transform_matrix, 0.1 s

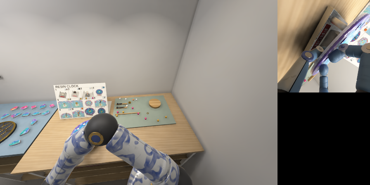R 305 471 51, 78 3 -62, 62 3 78, 13, tips 0 5 144, 17 9 109, -17 10 109. Base. Camera 26 142 705, 77 -8 -64, -10 -99 0
matrix: -0.045 0.621 0.782 0.305 0.999 0.030 0.034 0.471 -0.002 0.783 -0.622 0.051; gripper: 0.013; thumb: 0.000 0.005 0.144; index: 0.017 0.009 0.109; middle: -0.017 0.010 0.109
base: 0.000 0.000 0.000

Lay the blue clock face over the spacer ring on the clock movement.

matrix: -0.046 0.625 0.779 0.281 0.999 0.032 0.033 0.471 -0.005 0.780 -0.626 0.052; thumb: 0.000 0.004 0.144; index: 0.017 0.010 0.109
